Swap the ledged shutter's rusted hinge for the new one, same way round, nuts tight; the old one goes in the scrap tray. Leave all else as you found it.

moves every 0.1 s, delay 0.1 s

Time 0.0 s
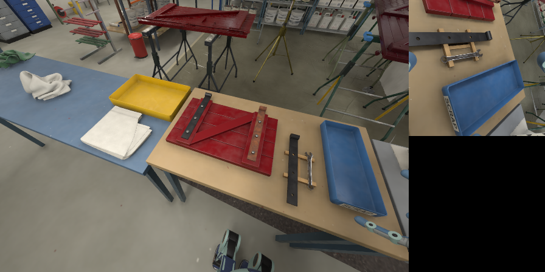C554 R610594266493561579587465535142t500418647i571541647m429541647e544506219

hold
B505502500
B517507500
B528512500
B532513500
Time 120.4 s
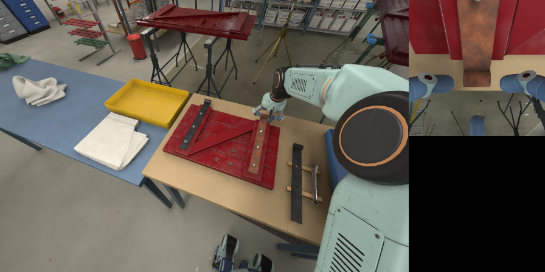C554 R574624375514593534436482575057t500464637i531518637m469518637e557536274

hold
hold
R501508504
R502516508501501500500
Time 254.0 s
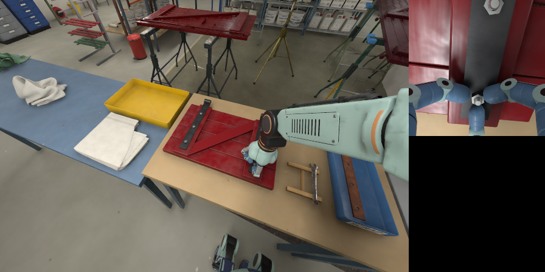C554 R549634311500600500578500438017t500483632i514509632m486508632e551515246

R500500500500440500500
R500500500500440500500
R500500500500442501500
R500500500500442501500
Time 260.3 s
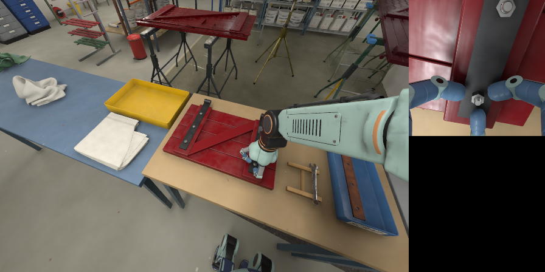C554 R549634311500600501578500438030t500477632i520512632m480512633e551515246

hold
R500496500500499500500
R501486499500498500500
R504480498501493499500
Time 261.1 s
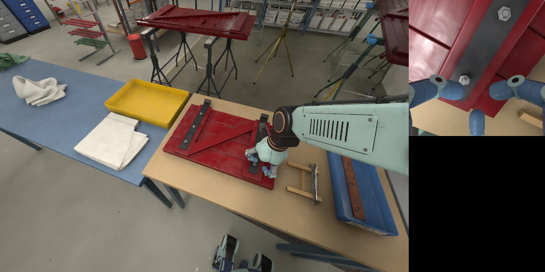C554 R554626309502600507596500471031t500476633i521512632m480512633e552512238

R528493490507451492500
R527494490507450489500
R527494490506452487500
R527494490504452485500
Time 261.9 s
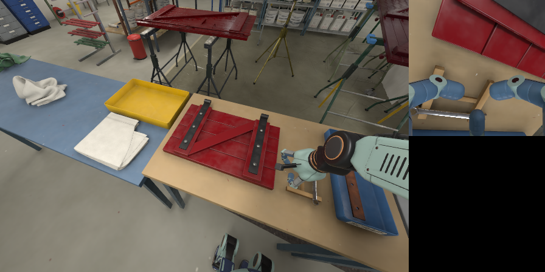C554 R578622301509596527535472589031t500476633i521512632m480512633e552507221

R528506492488451491500
R527506491487452493500
R527506492488452495500
R527506492489451497500
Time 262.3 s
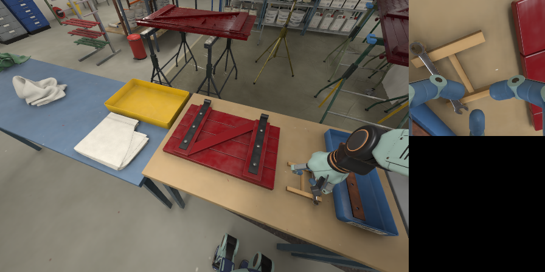C554 R592625296505599513453491588031t500477633i521512632m480512633e556509229

R527507492490451499500
R524508493492457500500
R517509495494469500500
R510512497496481500500
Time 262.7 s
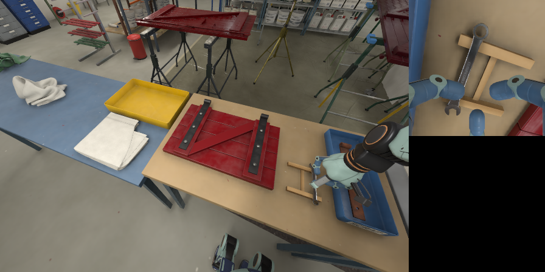C554 R601628293500600503412499548031t500477633i521512632m480512633e561512235

R504517498498491500500
R501517499
R500509500
hold
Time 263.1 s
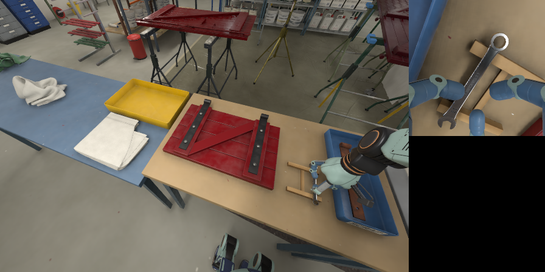C554 R603634292500600500407500537031t500477633i521512632m480512633e565514239

hold
R500506503
R501513506500499500500
R501515506
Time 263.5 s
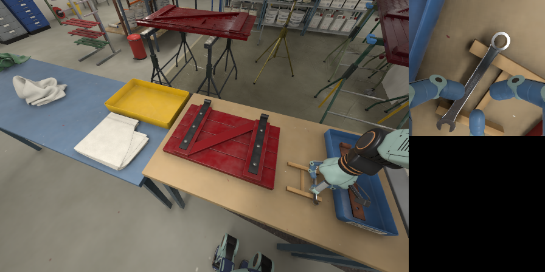C554 R603636293500600500407500537031t500477633i521512632m480512633e566515241

R500514503
R500512500
R500511499
R500507500
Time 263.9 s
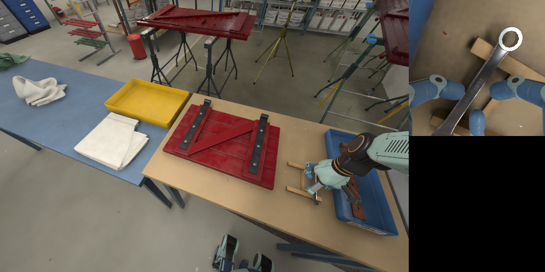C554 R603642294500600500407500536031t500477633i521512632m480512633e569518245

hold
hold
hold
Rt500506500i491495500m509495500
hold
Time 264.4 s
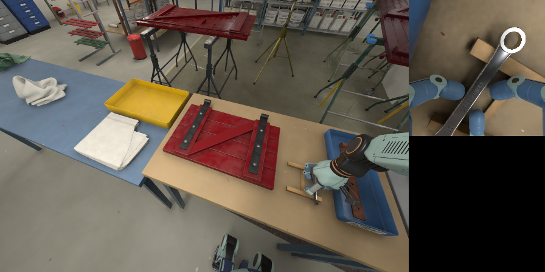C554 R603643294500600500407500536028t500478633i519511633m481511633e569518246

R500499499t500506500i496497500m505497500
Rt500500499m501499499
Rt500501498i498498498m502498498
Rt500503497i494496496m505496496
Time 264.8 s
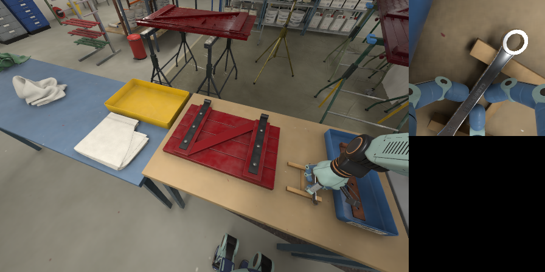C554 R603643294500600500407500536019t500481633i515509633m487508633e569518245

hold
Rt500505497m504497497
Rt500505498m503497499
Ri498497499
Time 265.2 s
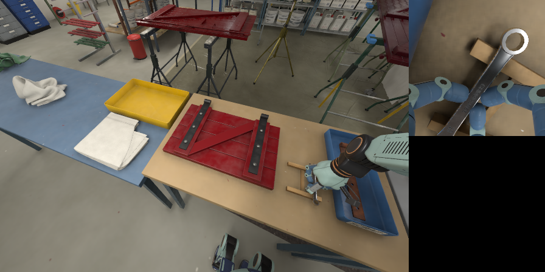C554 R603643294500600500407500536013t500482632i510507631m490507631e569518245

Rt500505498
hold
R500499500
R500498500
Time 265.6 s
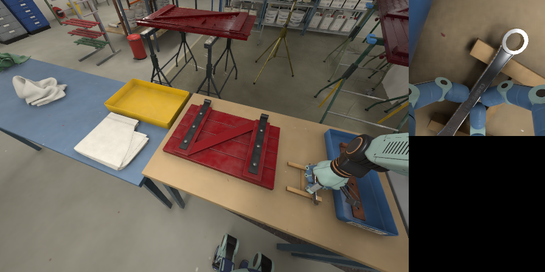C554 R603643294500600500407500536013t500482633i510507631m490507632e569518245

R500496500
R500496500t500505497i499496499m501496498
hold
hold
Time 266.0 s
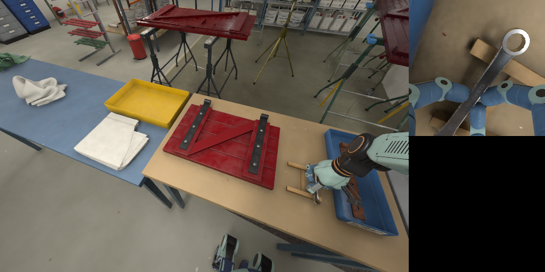C554 R603641294500600500407500536013t500482633i510507631m490507632e568518245

R500499501
hold
R500498500
R500489500
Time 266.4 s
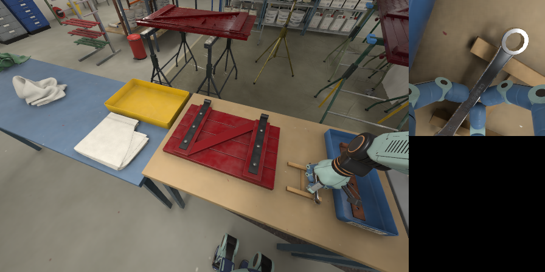C554 R603641294500600500407500536013t500482633i510507632m490507632e568518245

R500478500
R499474500
R496474500501501500500
R489476502502505501500
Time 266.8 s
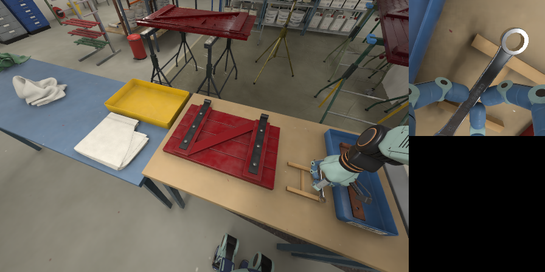C554 R603632294500600500407500536013t500482633i510507632m490507632e566515241

R479480503503509501500
R466483506505514502500i497497497m503497497
R455486507507518503500
R449487508507520503500
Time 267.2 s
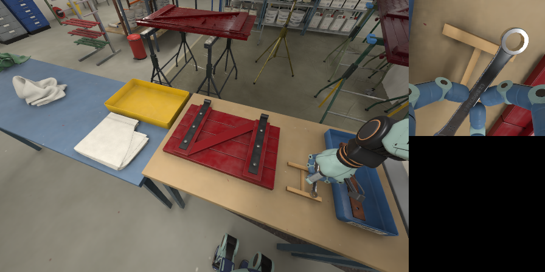C554 R591624296499600507414495552012t500482633i510507631m490507631e559511233

R449488508506521503500
R449490508505521503500
R448494509503521504500
R447498510499521504500
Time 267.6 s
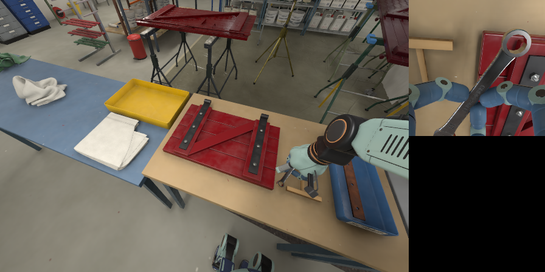C554 R568619300499599516435487575011t500482633i509507630m491507631e552507223

R449501509496521505500
R448505510494522505500
R448508510491521506500
R449511510490521507500
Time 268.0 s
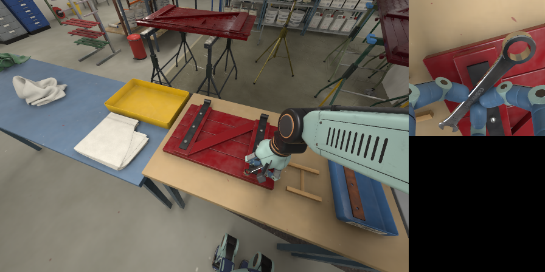C554 R543620305497600508468491594011t500482633i509507630m492507630e551509230

R450512510489521507500
R456511509490518506500
R465511507492514505500
R480512504496508503500i499497499m500497500
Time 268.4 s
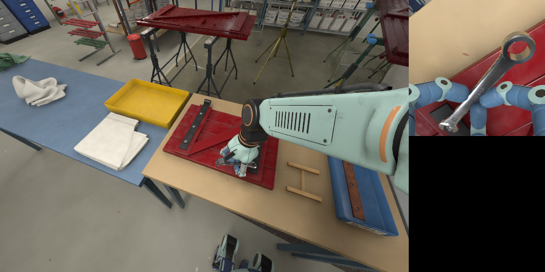C554 R525624308490599497492502600011t500482632i509507630m492507630e548512240

R492513502498503502500
R498508500
R500503500i498497498m501497498
hold
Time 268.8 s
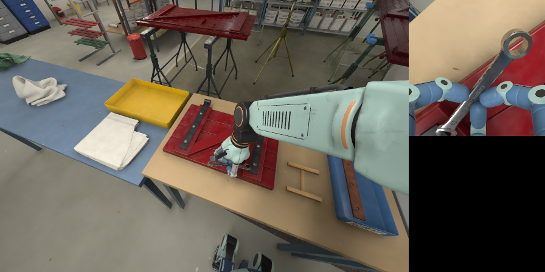C554 R522628309488599495497505600011t500482632i509507631m492507631e546515246

hold
hold
R500499500501500500500
R500497500
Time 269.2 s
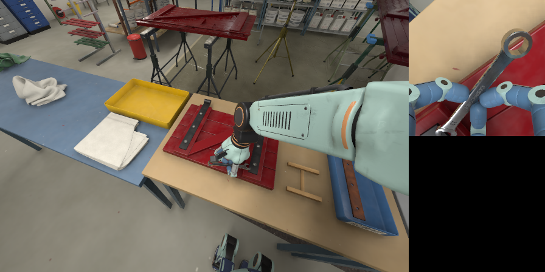C554 R522628309487599495497504600011t500482632i509507630m492507630e546514246

R501499500502501498500
R503501501505501496500
R503503501506501496500
R503503500506501496500
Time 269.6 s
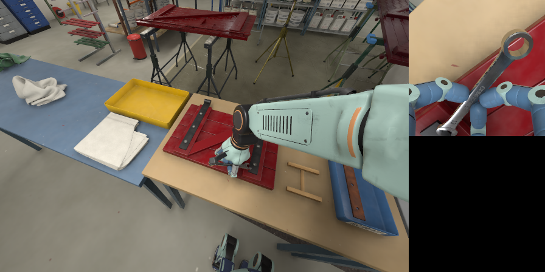C554 R523629310492600501498498600011t500482632i509507630m492507630e546513244

R503503500507501495500
R503503501507501495500
R503502501505501496500
R502501500503500498500
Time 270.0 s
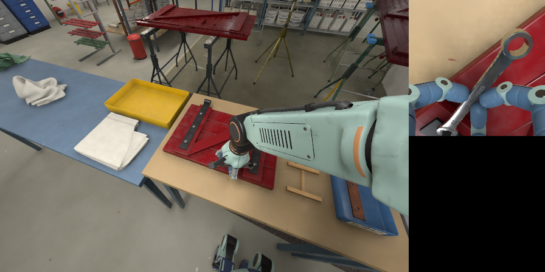C554 R524630310498599510500490599010t500482632i509507630m492507630e546513242

R503501501502500499500
R505502501
R505501502
R505501502
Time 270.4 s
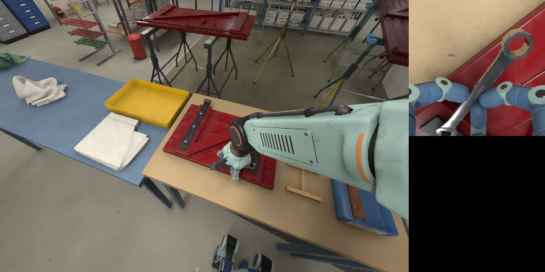C554 R526631310499599512499488599010t500482632i509507630m492507630e546512241

R505501502
R505500501
R505499501
R505500502
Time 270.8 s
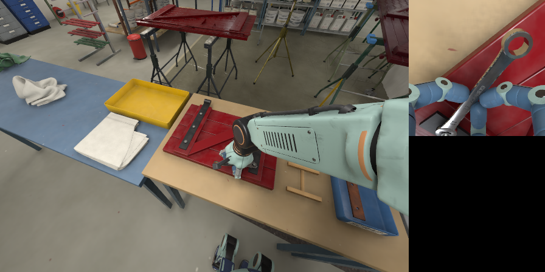C554 R528631311499599512500488599010t500482632i509507630m492507630e546512241

hold
hold
hold
R501500501500501500500
R501500503500504500500
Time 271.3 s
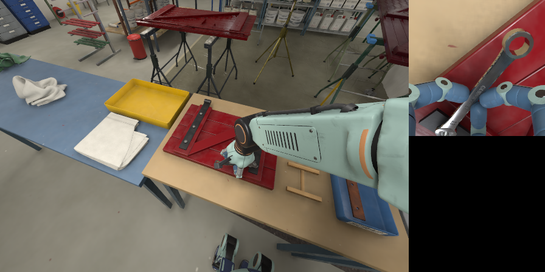C554 R529631312499599512500488599010t500482632i509507630m492507630e547513241

R501500504500507500500
R501500505500507500500
R501499505500507500500
R501499505500507500500
